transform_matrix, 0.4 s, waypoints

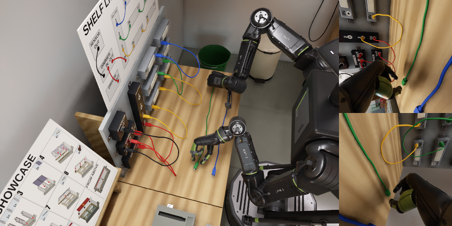R 446 -294 37, -1 -72 -70, 100 -2 1, 10, tips 15 29 124, 15 64 126, 6 44 74, -10 40 66, -21 39 59. L 441 160 39, 13 69 -71, -98 19 0, 10, tips 15 -29 124, 15 -64 126, 6 -44 75, -10 -40 66, -21 -39 60. Base. Camera 365 675 1066, 20 -56 -80, -96 -28 -5
right matrix: 0.022 1.000 -0.011 0.446 0.697 -0.023 -0.716 -0.294 -0.716 0.008 -0.698 0.037; gripper: 0.010; thumb: 0.015 0.029 0.124; index: 0.015 0.064 0.126; middle: 0.006 0.044 0.074; ring: -0.010 0.040 0.066; little: -0.021 0.039 0.059
left matrix: -0.132 -0.982 0.135 0.441 -0.694 0.188 0.695 0.160 -0.708 -0.002 -0.706 0.039; gripper: 0.010; thumb: 0.015 -0.029 0.124; index: 0.015 -0.064 0.126; middle: 0.006 -0.044 0.075; ring: -0.010 -0.040 0.066; little: -0.021 -0.039 0.060
base: 0.000 0.000 0.000

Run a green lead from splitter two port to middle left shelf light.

right matrix: -0.006 1.000 -0.008 0.455 0.711 -0.001 -0.703 -0.296 -0.703 -0.010 -0.711 0.014; index: 0.014 0.065 0.125; middle: 0.006 0.044 0.075; ring: -0.011 0.040 0.066; little: -0.021 0.039 0.060
left matrix: -0.159 -0.976 0.148 0.445 -0.691 0.217 0.690 0.165 -0.705 0.007 -0.709 0.014; index: 0.015 -0.065 0.126; middle: 0.006 -0.043 0.074
